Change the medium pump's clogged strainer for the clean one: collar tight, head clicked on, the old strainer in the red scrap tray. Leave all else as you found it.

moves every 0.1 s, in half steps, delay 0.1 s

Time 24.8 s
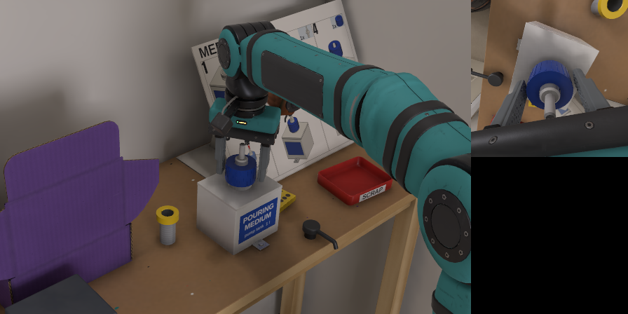C533 R512682515499600500410500544062

R500496496500634500500
R500498497499618498500
R501498498498594499500
R501498498498558499500
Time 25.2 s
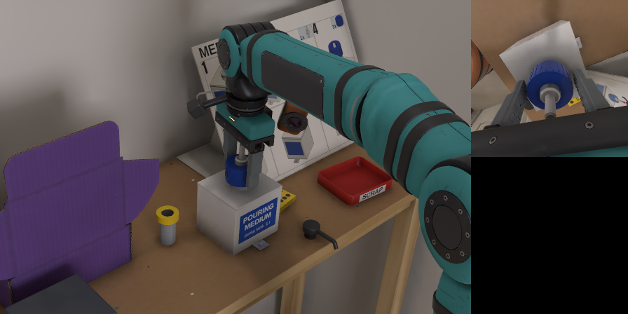C533 R512682515500600500461500592062

R501496498500528500478
hold
R501496498500502500500
hold
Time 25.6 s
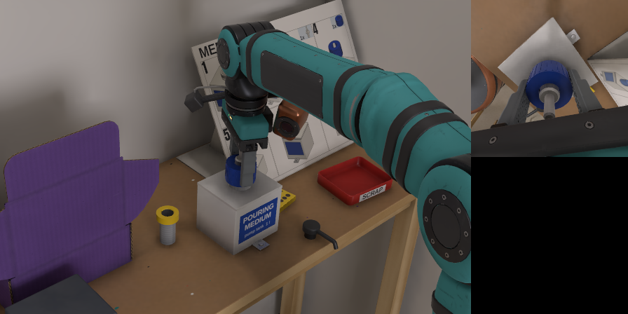C533 R512682515500600500473500596051

R501496498500494500500
R501496498500456500500
R501496498500412500500
R499496497500378500500
R499496497502366501500
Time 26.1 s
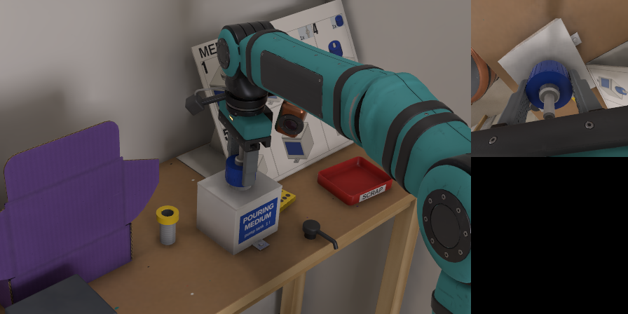C533 R512682515500600500446500584051

R500496497502364501500
R500496497500362500500
R501496497500362500500
R501496496501362502500
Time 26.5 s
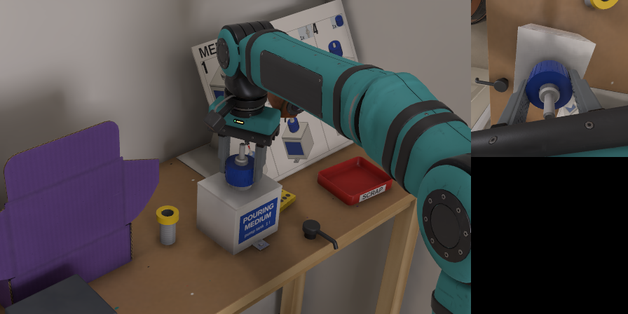C533 R512682515500600500402500520051

R502496496500362502500
R500496496500362500500
R501496496500362500500
R502496496500362500500
